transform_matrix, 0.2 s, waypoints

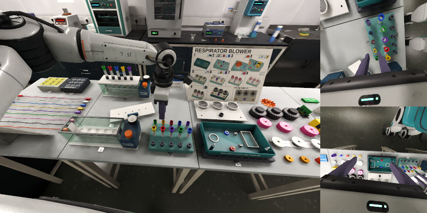R 321 -379 367, 0 0 -100, 0 100 0, 128. L 485 55 125, 0 0 -100, -100 -1 0, 32. Base. Head 9 46. Camera 150 13 516, 69 11 -71, 16 -99 0
right matrix: -1.000 0.000 -0.001 0.321 0.000 1.000 0.000 -0.379 0.001 0.000 -1.000 0.367; gripper: 0.128
left matrix: 0.006 -1.000 0.001 0.485 -1.000 -0.006 0.004 0.055 -0.004 -0.001 -1.000 0.125; gripper: 0.032
base: 0.000 0.000 0.000
head: 0.158 0.796

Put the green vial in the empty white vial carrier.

right matrix: -1.000 0.000 0.000 0.321 0.000 1.000 0.001 -0.379 0.000 0.001 -1.000 0.366
left matrix: 0.006 -1.000 0.001 0.485 -1.000 -0.006 0.005 0.055 -0.005 -0.001 -1.000 0.125
base: -0.004 -0.001 0.055
